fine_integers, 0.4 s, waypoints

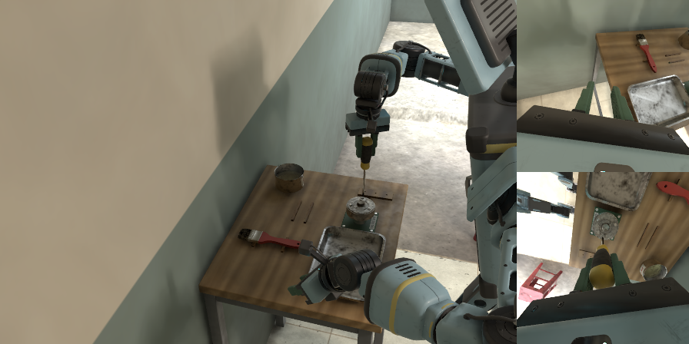R 378 -121 233, 0 0 -100, 88 48 0, 29. L 438 367 180, 64 -30 -71, -42 -91 1, 31. Base. Camera 209 1133 1053, 30 -76 -57, -94 -33 -7
37788,-12109,23290,-16089,-26973,-37,2894,43773,36741,17958,26914,-5843,11142,3121,0,0,0

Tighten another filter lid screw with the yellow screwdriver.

38206,-11750,23306,-2063,-31392,0,84,43753,36733,17898,26915,-5841,11131,3121,5,-4,-1
